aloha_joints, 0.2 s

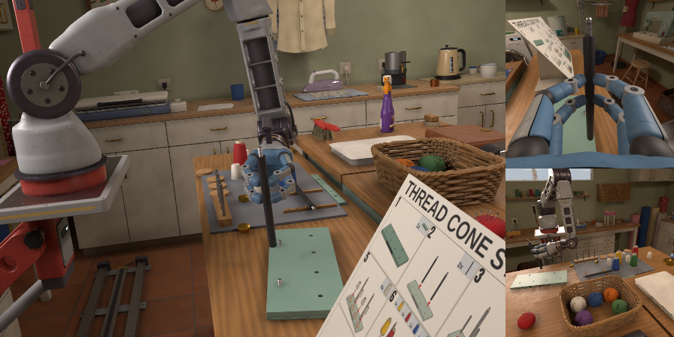R joints -14 56 116 -59 81 -97, 603 -124 183, -27 -94 -23, -96 28 0, 8, tips 19 -12 146, 18 12 145, -18 12 146, -18 -12 145. Torso joints 523. Base. Camera 487 -947 458, 11 96 -27, 99 -14 -8
[-0.239, 0.979, 2.018, -1.028, 1.411, -1.694, 0.06, 0.019, -0.012, 0.146, 0.018, 0.012, 0.145, -0.018, 0.012, 0.146, -0.018, -0.012, 0.145, 0.523, 0.000, 0.000, 0.000]

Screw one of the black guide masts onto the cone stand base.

[-0.146, 1.089, 1.994, -1.105, 1.550, -1.622, 0.00, 0.018, 0.015, 0.131, 0.018, -0.023, 0.123, -0.018, -0.025, 0.122, -0.018, 0.023, 0.123, 0.523, 0.000, 0.000, 0.000]
